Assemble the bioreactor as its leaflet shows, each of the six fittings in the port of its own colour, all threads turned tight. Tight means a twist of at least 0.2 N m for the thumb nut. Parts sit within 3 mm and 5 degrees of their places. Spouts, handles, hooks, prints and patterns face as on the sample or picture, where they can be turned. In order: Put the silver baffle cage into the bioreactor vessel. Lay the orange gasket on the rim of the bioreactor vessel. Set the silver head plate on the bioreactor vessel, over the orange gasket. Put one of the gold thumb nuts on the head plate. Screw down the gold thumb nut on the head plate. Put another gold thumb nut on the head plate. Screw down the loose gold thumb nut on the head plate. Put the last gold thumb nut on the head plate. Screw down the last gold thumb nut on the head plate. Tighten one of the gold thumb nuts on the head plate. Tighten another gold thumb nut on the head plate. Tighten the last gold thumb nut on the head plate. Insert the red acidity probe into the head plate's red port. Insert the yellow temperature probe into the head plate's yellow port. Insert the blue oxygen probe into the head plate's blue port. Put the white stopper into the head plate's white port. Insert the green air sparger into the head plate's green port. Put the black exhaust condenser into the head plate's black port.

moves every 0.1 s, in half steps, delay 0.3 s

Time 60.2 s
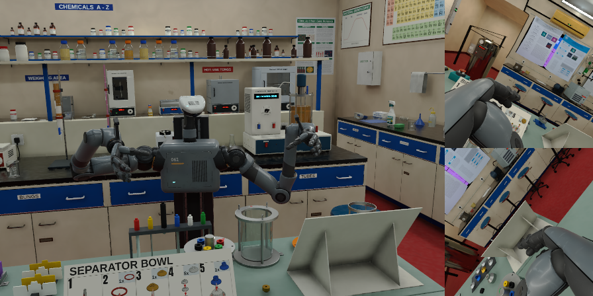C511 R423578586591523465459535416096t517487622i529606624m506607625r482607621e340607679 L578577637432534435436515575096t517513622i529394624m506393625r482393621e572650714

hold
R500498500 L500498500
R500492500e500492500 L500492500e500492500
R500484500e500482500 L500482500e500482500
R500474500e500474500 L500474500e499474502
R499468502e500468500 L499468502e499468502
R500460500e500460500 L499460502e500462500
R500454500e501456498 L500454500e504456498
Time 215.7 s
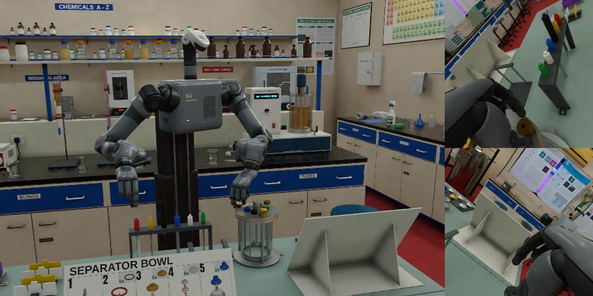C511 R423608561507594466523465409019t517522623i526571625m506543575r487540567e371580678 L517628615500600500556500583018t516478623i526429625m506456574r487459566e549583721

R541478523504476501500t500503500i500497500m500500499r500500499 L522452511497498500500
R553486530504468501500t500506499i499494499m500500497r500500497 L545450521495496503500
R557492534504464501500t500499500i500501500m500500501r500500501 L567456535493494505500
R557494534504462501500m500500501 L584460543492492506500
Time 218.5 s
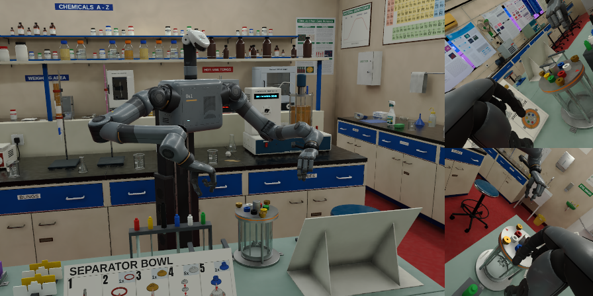C511 R486609597510599503591490541018t517522624i526570625m506544575r487540567e387556626 L585611647488594468534534588019t516478623i526429625m506456574r487459566e562580762

R547514528496464505500
R550514528496464505500
R553516530495464503500
R554520532496462502500
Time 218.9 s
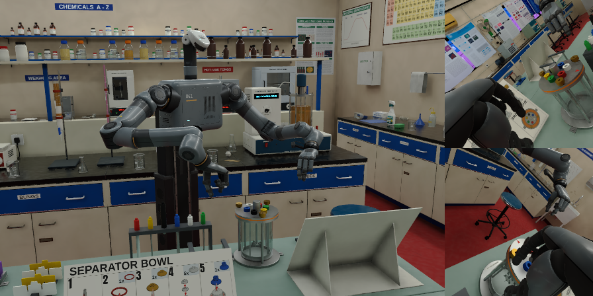C511 R496612602506600503576494565018t517522624i526570625m506544575r487540567e401561621 L585611647488594468534534588019t516478623i526429625m506456574r487459566e562580762

R556524533496462502500
R557528534496466502500
R547536528496472502500
R532540521496480502500
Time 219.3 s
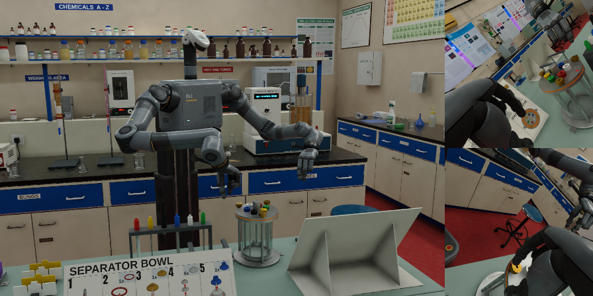C511 R508616609502600502555497584018t517522624i526570625m506544575r487540567e417564619 L585611647488594468534534588019t516478623i526429625m506456574r487459566e562580762

R517542511
R505538504500498500500
R497524500
hold
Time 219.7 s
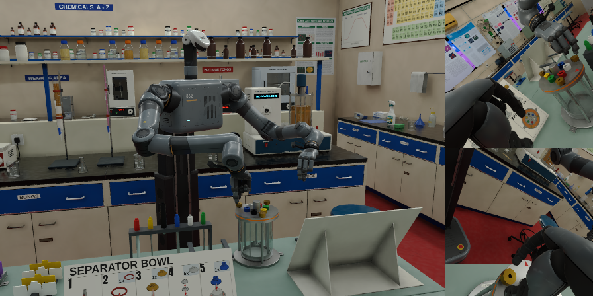C511 R517624614500600499538500592018t517522624i526570625m506544575r487540567e429567620 L585611647488594468534534588019t516478623i526429625m506456574r487459566e562580762

R500500500
hold
Rt500502500i500499500
R499500502500504500500t500504500
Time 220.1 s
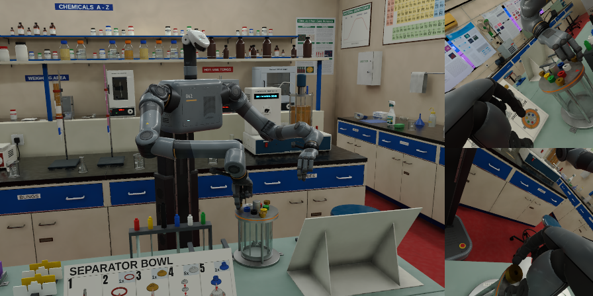C511 R517629614500600500538500592018t517522624i526570625m506544575r487540567e429568621 L585611647488594468534534588019t516478623i526429625m506456574r487459566e562580762

R499500502498506499500t501510498i500493498m500500498r500500498
R499498502t500504500i500497500m500500501r500501500e493494496
Rt500503500i500498501m500500501r500500501
Rt500503499i500499500m500500501r500500501
Rt502516495i499486495m500500497r500500498
